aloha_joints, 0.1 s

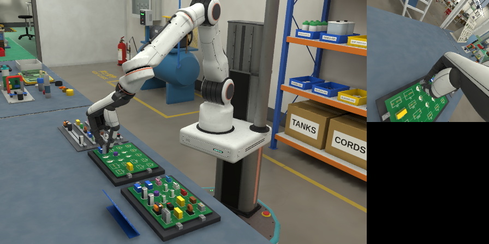R joints -5 16 103 -59 71 77, 624 -63 90, -3 4 -100, 30 -95 -4, 0, tips 21 51 176, 23 79 178, 9 64 89, -15 61 79, -31 59 72. Torso joints 360. Base. Camera 1356 882 605, -72 -60 -35, -64 76 3
[-0.093, 0.275, 1.796, -1.035, 1.245, 1.350, 0.00, 0.021, 0.051, 0.176, 0.023, 0.079, 0.178, 0.009, 0.064, 0.089, -0.015, 0.061, 0.079, -0.031, 0.059, 0.072, 0.360, 0.000, 0.000, 0.000]

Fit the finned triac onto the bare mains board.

[-0.121, 0.202, 1.894, -0.958, 0.971, 1.181, 0.00, 0.024, 0.072, 0.169, 0.026, 0.060, 0.170, 0.009, 0.064, 0.089, -0.015, 0.061, 0.079, -0.030, 0.059, 0.072, 0.360, 0.000, 0.000, 0.000]
